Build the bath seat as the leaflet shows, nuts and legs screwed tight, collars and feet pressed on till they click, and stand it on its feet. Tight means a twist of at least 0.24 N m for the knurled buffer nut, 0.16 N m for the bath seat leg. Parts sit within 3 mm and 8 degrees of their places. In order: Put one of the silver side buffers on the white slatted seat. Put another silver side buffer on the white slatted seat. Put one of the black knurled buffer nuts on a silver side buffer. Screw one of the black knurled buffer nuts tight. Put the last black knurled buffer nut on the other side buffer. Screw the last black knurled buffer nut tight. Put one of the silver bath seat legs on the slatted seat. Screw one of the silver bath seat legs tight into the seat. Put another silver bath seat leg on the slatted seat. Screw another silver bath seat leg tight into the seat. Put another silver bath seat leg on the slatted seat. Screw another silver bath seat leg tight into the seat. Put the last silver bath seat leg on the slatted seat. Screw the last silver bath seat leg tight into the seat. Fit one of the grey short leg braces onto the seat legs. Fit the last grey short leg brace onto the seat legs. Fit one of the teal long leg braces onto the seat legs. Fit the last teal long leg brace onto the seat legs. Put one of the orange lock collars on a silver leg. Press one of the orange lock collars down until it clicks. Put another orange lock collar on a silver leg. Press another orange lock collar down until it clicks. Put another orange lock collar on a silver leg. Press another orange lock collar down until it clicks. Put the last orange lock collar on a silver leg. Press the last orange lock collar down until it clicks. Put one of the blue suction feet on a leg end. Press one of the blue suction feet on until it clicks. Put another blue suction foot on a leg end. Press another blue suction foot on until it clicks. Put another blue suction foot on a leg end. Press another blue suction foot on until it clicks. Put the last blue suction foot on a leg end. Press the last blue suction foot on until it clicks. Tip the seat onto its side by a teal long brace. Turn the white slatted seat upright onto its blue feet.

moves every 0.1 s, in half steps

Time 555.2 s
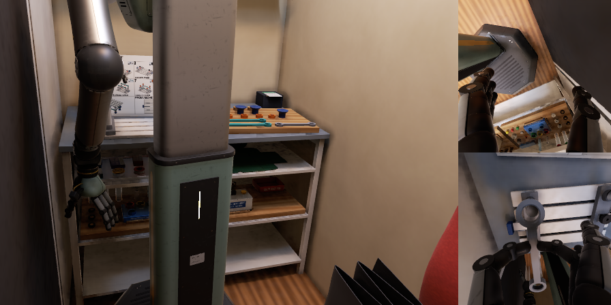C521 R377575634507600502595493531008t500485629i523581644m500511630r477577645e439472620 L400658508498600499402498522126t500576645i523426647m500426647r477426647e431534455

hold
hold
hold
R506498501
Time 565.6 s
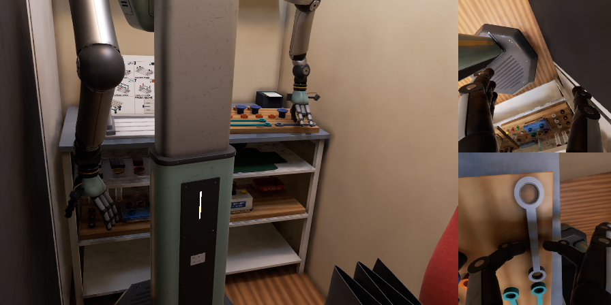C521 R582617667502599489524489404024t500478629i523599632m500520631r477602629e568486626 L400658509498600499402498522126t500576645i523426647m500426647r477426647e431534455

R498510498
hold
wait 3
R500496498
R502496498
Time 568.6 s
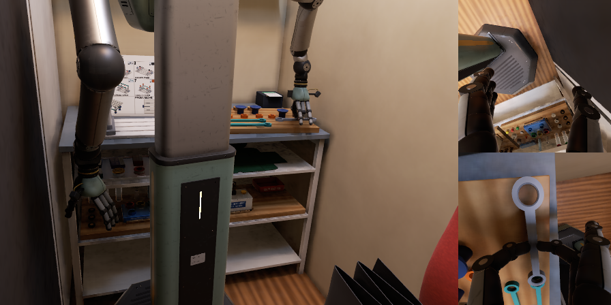C521 R582612667502599490524490404008t500485629i523586642m500510630r477586641e571483624 L400658508498600499402498522126t500576645i523426647m500426647r477426647e431534455

Rt500517488i500500499r500495503
R493486497502500500500i500499500
R483468495508496501500i500498501r500498501
R458452492512486502500i500495503
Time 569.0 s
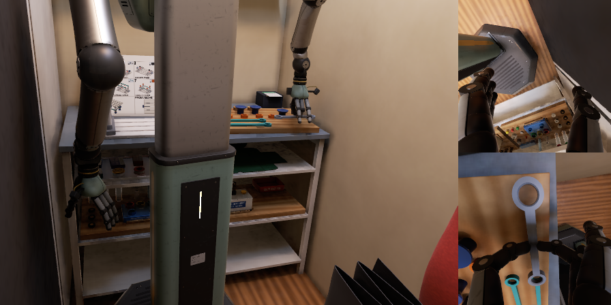C521 R580608667502600494527493404008t500485629i523584643m500510630r477582644e574481621 L400658509498600499402498522126t500576645i523426647m500426647r477426647e431534455

R427446487511476504500
R401446487507468503500
R384454485502462502500i500499500r500499500
R377460487500458500500
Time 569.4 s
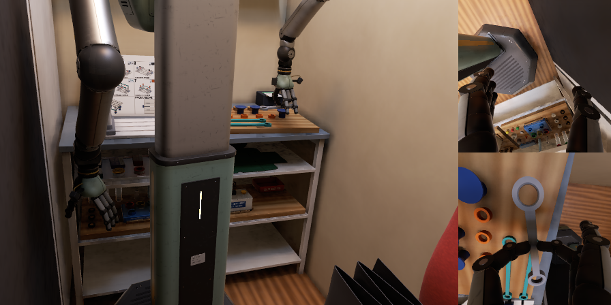C521 R558597664501600499550499414008t500485629i523580645m500510630r477581644e580476614 L400658508498600499402498522126t500576645i523426647m500426647r477426647e431534455

R373464487498456500500
R371466488498458500500i500498500r500497501
R375468487498458500500
R375468487498458498500e456500555
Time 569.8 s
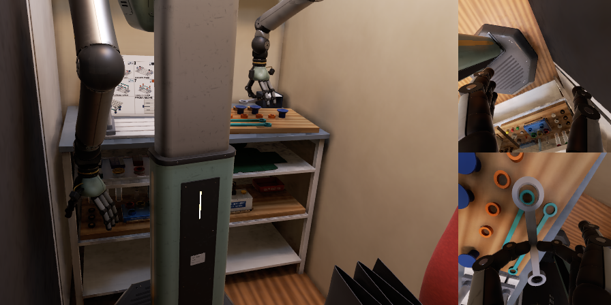C521 R530590661502600499576498435008t500485629i523578645m500510630r477579645e575476620 L400658508498600499402498522126t500576645i523426647m500426647r477426647e431534455

R372466485498458498500
R370466486498458498500
R372468483498456498500
R374466485498458498500e419496565
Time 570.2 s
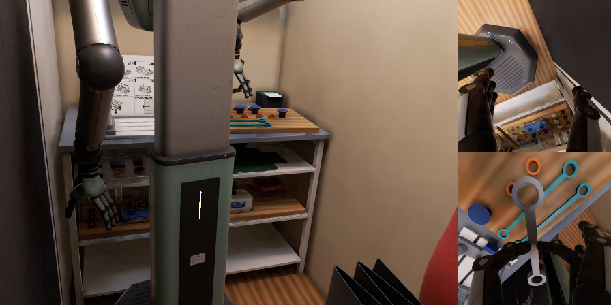C521 R502583657504600498593496463008t500485629i523578645m500510630r477578645e562476634 L400658509498600499402498522126t500576645i523426647m500426647r477426647e431534455

R374466485498458498500e407490565
R374466485500458498500
R374466483500458498500e393484553
R370466484500456500500e376470551
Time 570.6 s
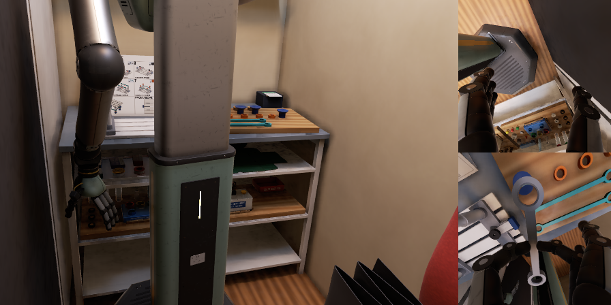C521 R474576654506600499600494495008t500485629i523578645m500510630r477578645e539474647 L400658509498600499402498522126t500576645i523426647m500426647r477426647e431534455

R372470483500458498500e368460539
R380478484500460498500e372464526
R386486485500462498500e379478515
R413500487500470500500
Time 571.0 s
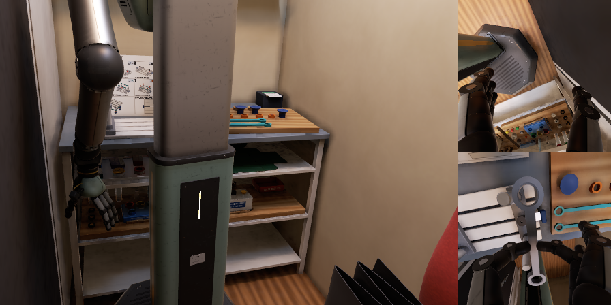C521 R449572651507600501597492524008t500485630i523578645m500510630r477578645e511467653 L400658508498600499402498522126t500576645i523426647m500426647r477426647e431534455

R446516490500480500500
R475520496500490500500
R494510499
R500500498500500502500
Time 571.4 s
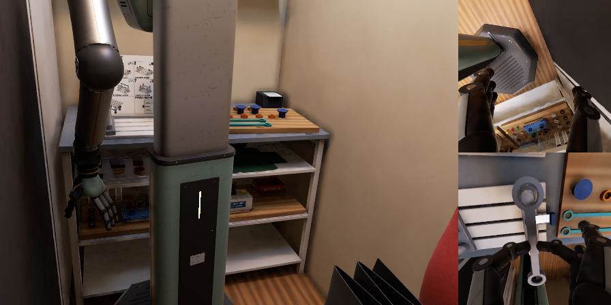C521 R444575650508600502595492531008t500485630i523578645m500510630r477578645e502469653 L400658508498600499402498522126t500576645i523426647m500426647r477426647e431534455

hold
hold
R501504494
R502510490500500502500
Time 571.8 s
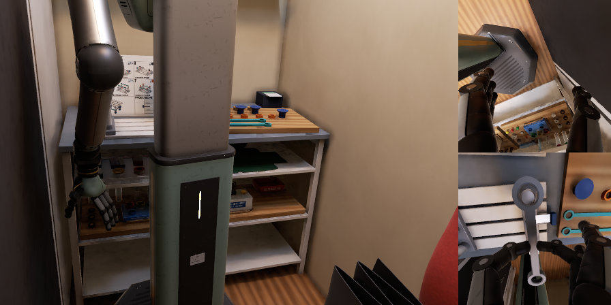C521 R444576649507600502595493531008t500485630i523578645m500510630r477578645e503469653 L400658508498600499402498522126t500576645i523426647m500426647r477426647e431534455

R503508491
hold
hold
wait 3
R501498496
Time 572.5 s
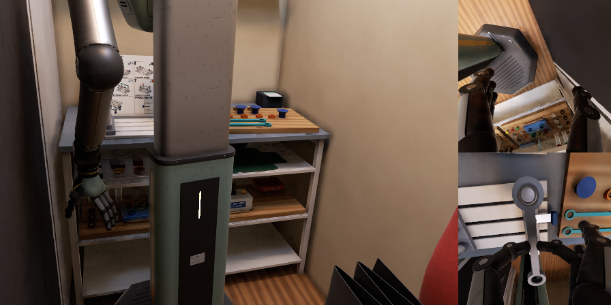C521 R444577649506600502595494531008t500485630i523578645m500510630r477578645e503470653 L400658508498600499402498522126t500576645i523426647m500426647r477426647e431534455

hold
hold
hold
R500500500500498500500
R500502500
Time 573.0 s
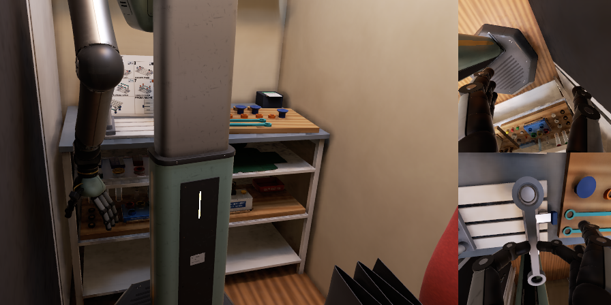C521 R444577649506600502595494531008t500485630i523578645m500510630r477578645e503470653 L400658508498600499402498522126t500576645i523426647m500426647r477426647e431534455

R500504498t500517487i500500501m500477485
R500506498500500498500
R500508498
R502510498
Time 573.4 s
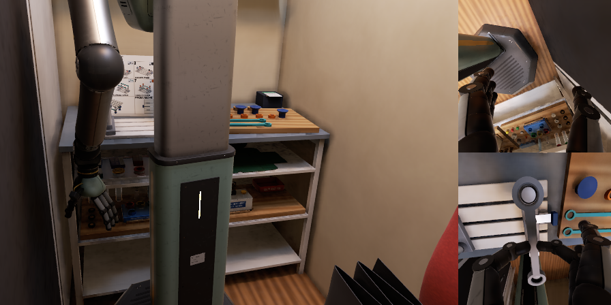C521 R444579649507600501595493531008t500485630i523578645m500510630r477578645e502471653 L400658508498600499402498522126t500576645i523426647m500426647r477426647e431534455

R502510498
R502510498
R500506498
R500502498
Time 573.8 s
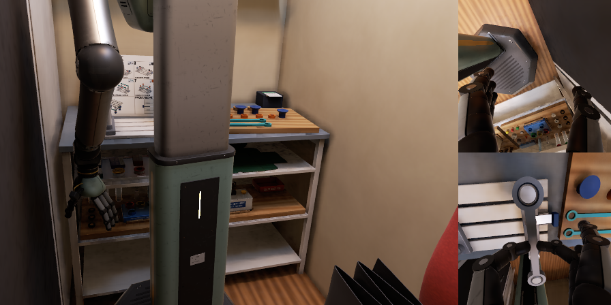C521 R444581649507600501595493531008t500485630i523578645m500510630r477578645e502472653 L400658508498600499402498522126t500576645i523426647m500426647r477426647e431534455

hold
hold
hold
R502518500
R502538500
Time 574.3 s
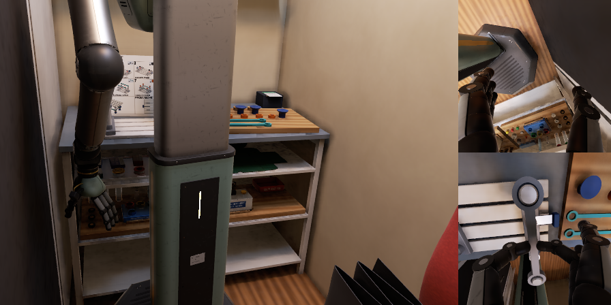C521 R444583649507600502595493532008t500485630i523578645m500510630r477578645e501473653 L400658508498600499402498522126t500576645i523426647m500426647r477426647e431534455

R502548498
R502546498
R500536498
R500524498
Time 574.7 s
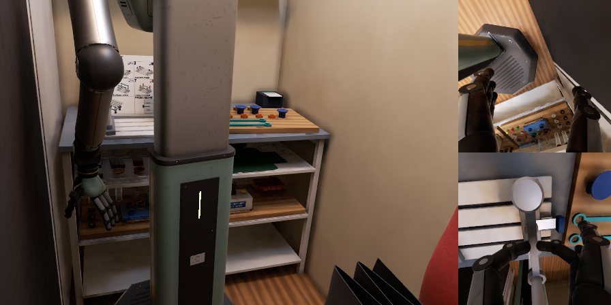C521 R444593649507600501595493531008t500485629i523578645m500510631r477578645e499479652 L400658509498600499402498522126t500576645i523426647m500426647r477426647e431534455

R501512496
R502502498
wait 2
Rt500509494m500487493
Rt500499500m500499500
Rm500500501
Rt500499500m500501500
Rt500499500m500502500
Rt500498500
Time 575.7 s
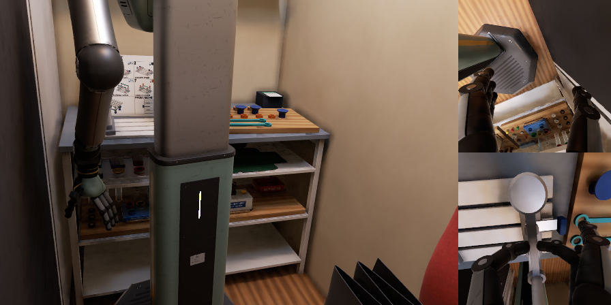C521 R444594649507600502595493531009t500484629i523578645m500511630r477578645e499480652 L400658508498600499402498522126t500576645i523426647m500426647r477426647e431534455

Rt500494500i500502499m500506501r500502499
Rt500491500i500513493m500510501r500512494
Rt500493500i500514492m500508500r500517490
Rt500498500i500514492r500516490
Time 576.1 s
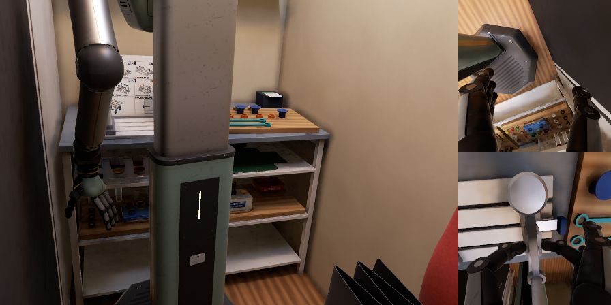C521 R444594649507600501595493531024t500477629i523587641m500519631r477588640e499481652 L400658508498600499402498522126t500576645i523426647m500426647r477426647e431534455

Ri500512492r500513491
Rt500502500i500510492r500509493
Ri500506495r500506495
hold
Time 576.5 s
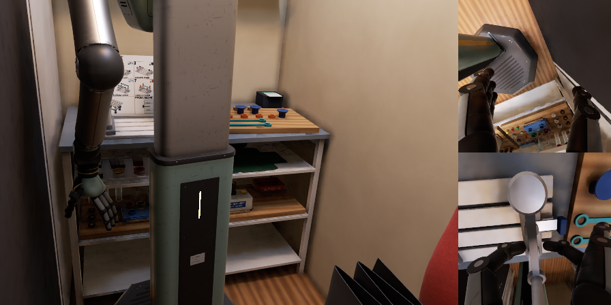C521 R444594649507600501595493531025t500478629i523597634m500520631r477600632e499481652 L400658508498600499402498522126t500576645i523426647m500426647r477426647e431534455

Rr500504497
Ri500504496
R500484498499500504500r500503497
R502464498498500510500i500504496
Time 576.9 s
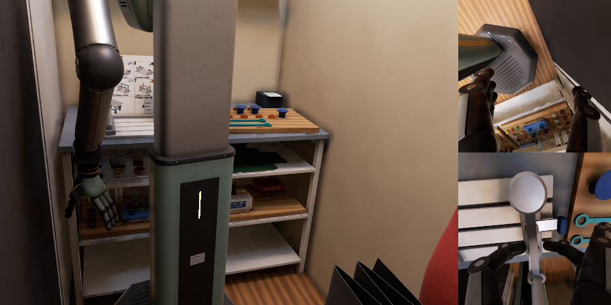C521 R444593649506600501595494531025t500478629i523598633m500520631r477602629e500480652 L400658508498600499402498522126t500576645i523426647m500426647r477426647e431534455

R521452503498510510500i500504496
R552454510499530504500i500507494
R582472520500552500500
R607502524500568498500i500504496e592496490
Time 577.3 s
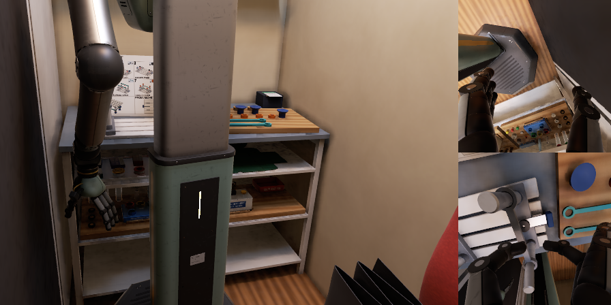C521 R454584652502600500599498510025t500478629i523601631m500520631r477603629e516475652 L400658508498600499402498522126t500576645i523426647m500426647r477426647e431534455

R617526526499574496500e592510482
R617536526499574496500e589520476
R620542528499574494500e583520473
R617542526497572494500e573520473
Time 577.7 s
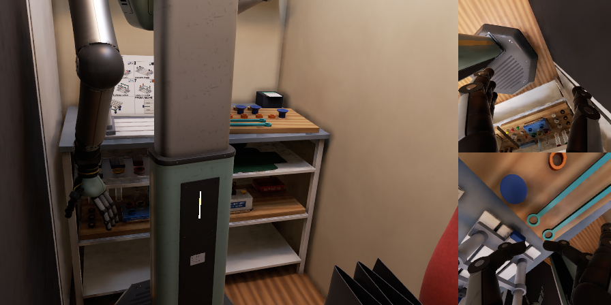C521 R480592658504600497589495455025t500478629i523602629m500520631r477603629e536479648 L400658509498600499402498522126t500576645i523426647m500426647r477426647e431534456

R615538527497572496500e570514469
R619542526497574496500
R609538526497570496500
R601534523497564496500
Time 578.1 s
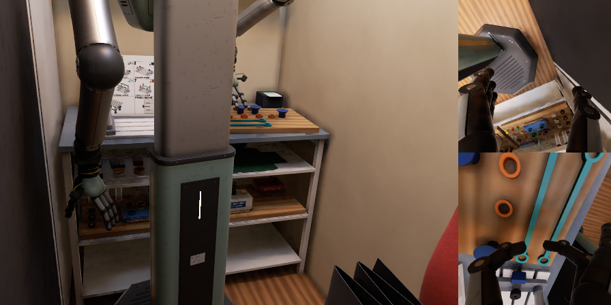C521 R505601665504600492552491415025t500478629i523602629m500520631r477603629e550482641 L400658508498600499402498522126t500576645i523426647m500426647r477426647e431534455

R580528518500552498500
R558520511500536498500
R535510507500522498500
R512502502500508500500
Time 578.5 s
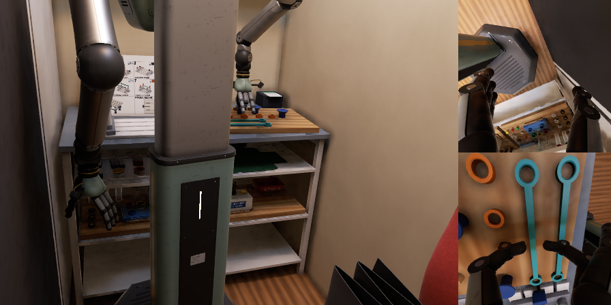C521 R518606669503599489525489404025t500478629i523602629m500520631r477603629e555484638 L400658509498600499402498522126t500576645i523426647m500426647r477426647e431534455

hold
hold
hold
hold
R499516496
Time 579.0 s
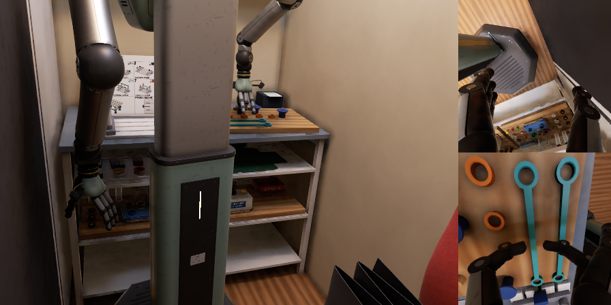C521 R518606669502599489524489404025t500478629i523602629m500520631r477603629e555484637 L400658509498600499402498522126t500576645i523426647m500426647r477426647e431534455

R499534496
R499540496
R498540498502500500500
R500532498
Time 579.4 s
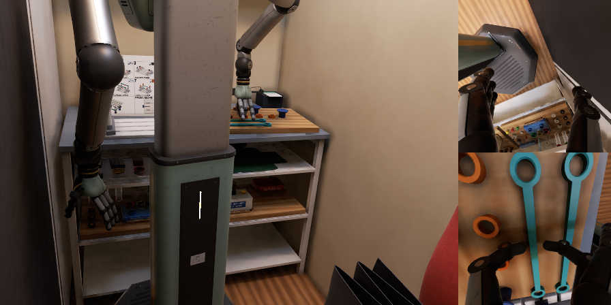C521 R518615668502599489524489404025t500478629i523602629m500520631r477603629e551489639 L400658509498600499402498522126t500576645i523426647m500426647r477426647e431534455

R500522498
R499512496
hold
hold
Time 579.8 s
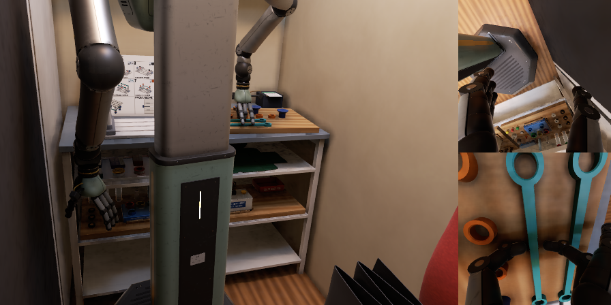C521 R518619668502599490524490404024t500478629i523602629m500520631r477603629e550491639 L400658508498600499402498522126t500576645i523426647m500426647r477426647e431534455

R500498498
hold
Rt500503500m500496500
Rt500505500m500495500
Rm500495500
Rt500504500m500495500
Rt500503500m500495500
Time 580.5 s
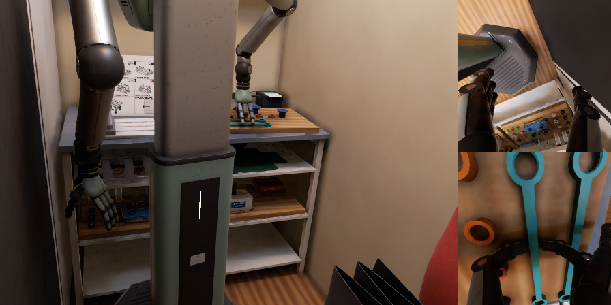C521 R518619668502599490524490404015t500483629i523602629m500515631r477603629e550491639 L400658509498600499402498522126t500576645i523426647m500426647r477426647e431534455

Rt500503500m500495500
Rt500501500m500495500
Rt500502498m500495497r500499501
Rt500508495i500497503m500486491r500495504
Rt500514491i500495504m500478484r500494505
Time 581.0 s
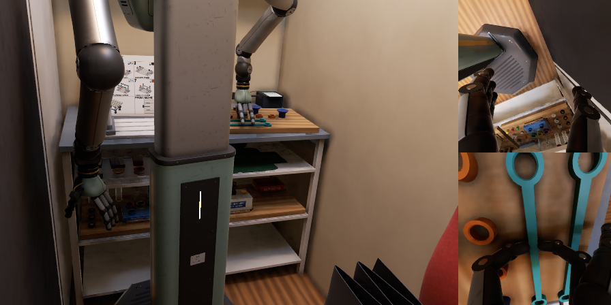C521 R518619668502599490524490404009t500484629i523602629m500511630r477602630e550491639 L400658509498600499402498522126t500576645i523426647m500426647r477426647e431534455

R500490498t500515490i500494505m500477483r500494505
R500476498t500516490i500494505m500477484r500494505e506484501
R498470498i500494505m500476484r500494505
R498470498t500516490i500493505r500493505
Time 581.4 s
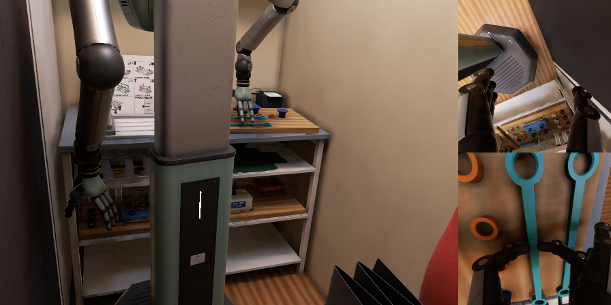C521 R518615668502599490524490404008t500485629i523595635m500511630r477595636e551488639 L400658509498600499402498522126t500576645i523426647m500426647r477426647e431534455

R500476498i500493504m500476483r500493504
Ri500493504r500493504
Rt500516489i500493504r500493504
Ri500493504r500493504
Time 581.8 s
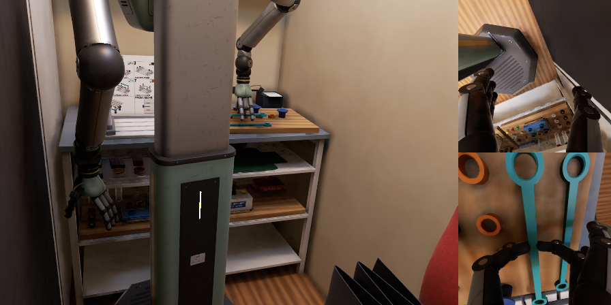C521 R518612668502599490524490404008t500485629i523587640m500510630r477586641e552487639 L400658509498600499402498522126t500576645i523426647m500426647r477426647e431534455

Ri500493504r500493504
R497484496502500500500i500493503
R491462495506500501500
R473442494509500503500
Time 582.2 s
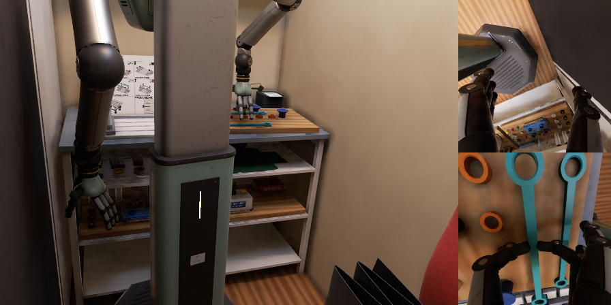C521 R518609668502600492524492403008t500485629i523579644m500510630r477580644e555485637 L400658509498600499402498522126t500576645i523426647m500426647r477426647e431534455

R448428492509500503500
R426428491509500503500
R410440492506498501500
R401452491e451486534
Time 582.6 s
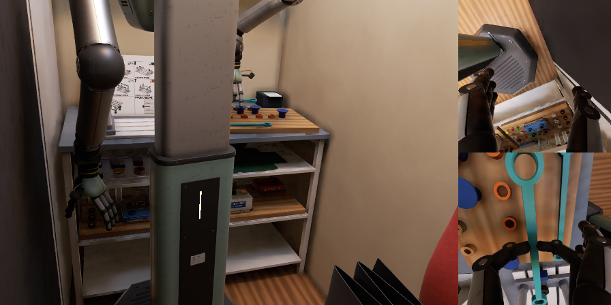C521 R503594667500600498525498403008t500485629i523578644m500510630r477580645e555480638 L400658508498600499402498522126t500576645i523426647m500426647r477426647e431534455

R397460490500498500500
R395464490498498500500
R397468490
R393468488498498498500
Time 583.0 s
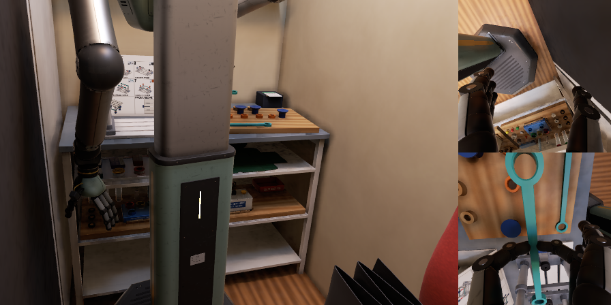C521 R480587665500600497526497404008t500485629i523578644m500510630r477580645e541479646 L400658509498600499402498522126t500576645i523426647m500426647r477426647e431534455

R393468488498498498500
R393470490498498500500
R395470488498498500500
R395468488498498500500e405488517
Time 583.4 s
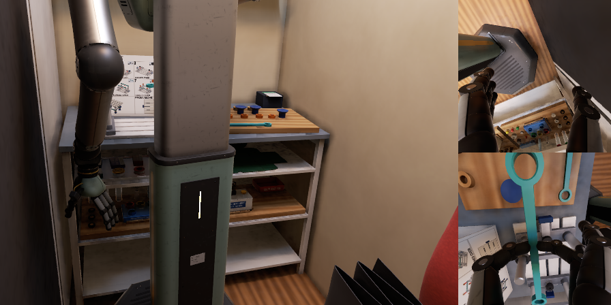C521 R457580662501600496528496404008t500485629i523578644m500510630r477580645e521478651 L400658509498600499402498522126t500576645i523426647m500426647r477426647e431534455

R395470488498498500500e401474511
R395470490498498500500e396468506
R395472490498498500500e392464498
R397478490498496500500e393474490
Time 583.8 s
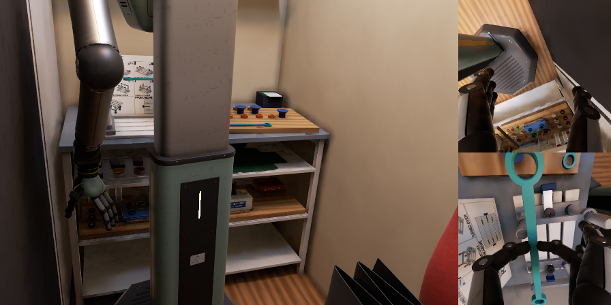C521 R434574660502600494529493405008t500485629i523578644m500510630r477580645e498472652 L400658508498600499402498522126t500576645i523426647m500426647r477426647e431534455

R397486490
R418502490
R444516492500500500500
R473518496
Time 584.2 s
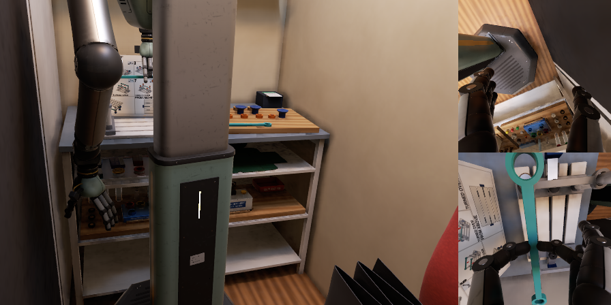C521 R416575658503600493530492405008t500485629i523578644m500510630r477580645e479473648 L400658508498600499402498522126t500576645i523426647m500426647r477426647e431533456

hold
hold
R502498500
hold
